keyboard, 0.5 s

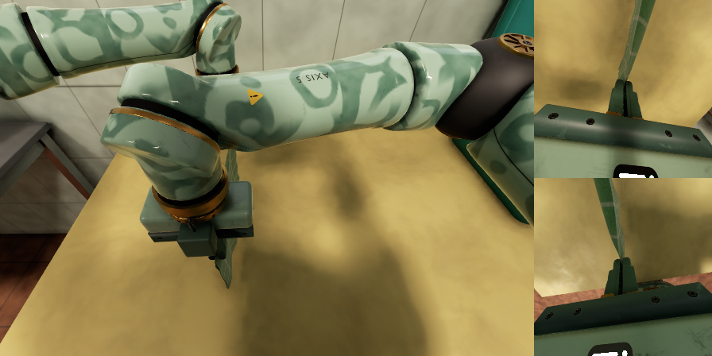R -71 317 149, 1 100 0, 100 -1 6, 2. L -79 317 386, 1 100 0, -100 1 -4, 2. Base. Head 0 48. Camera 1254, 0 74 67, 100 0 0

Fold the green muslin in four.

R> a4 s4 e2 x1 L> d4 s3 e2 x1
